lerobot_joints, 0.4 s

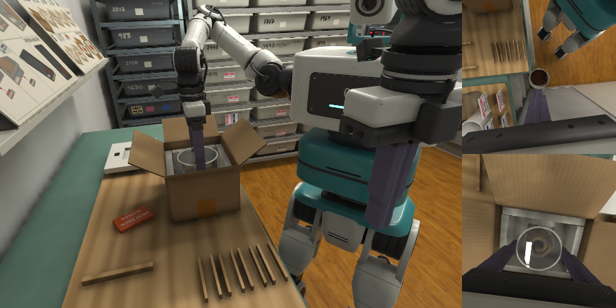R joints 18 121 -14 137 -64 74 -107, 267 -359 145, 0 0 -100, -62 -78 0, 111. L joints 135 28 -112 100 -52 86 -63, 407 111 254, 0 0 -100, -81 58 0, 0. Torso joints 352. Base. Camera 737 132 488, -70 -55 -45, -61 79 -3
{"right_j1.pos": 18.2, "right_j2.pos": 121.1, "right_j3.pos": -13.8, "right_j4.pos": 137.2, "right_j5.pos": -64.4, "right_j6.pos": 73.6, "right_j7.pos": -106.9, "right_grip.pos": 87, "left_j1.pos": 134.8, "left_j2.pos": 28.2, "left_j3.pos": -112.1, "left_j4.pos": 99.9, "left_j5.pos": -51.6, "left_j6.pos": 86.1, "left_j7.pos": -63.0, "left_grip.pos": 0, "t1.pos": 352.5, "forward.pos": 0.0, "left.pos": 0.0, "turn_left.pos": 0.0}

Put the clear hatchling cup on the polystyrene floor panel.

{"right_j1.pos": 12.8, "right_j2.pos": 118.3, "right_j3.pos": -17.8, "right_j4.pos": 139.3, "right_j5.pos": -73.5, "right_j6.pos": 67.5, "right_j7.pos": -103.2, "right_grip.pos": 82, "left_j1.pos": 134.8, "left_j2.pos": 28.2, "left_j3.pos": -112.1, "left_j4.pos": 99.9, "left_j5.pos": -51.6, "left_j6.pos": 86.1, "left_j7.pos": -63.0, "left_grip.pos": 0, "t1.pos": 352.9, "forward.pos": 0.0, "left.pos": 0.0, "turn_left.pos": 0.0}
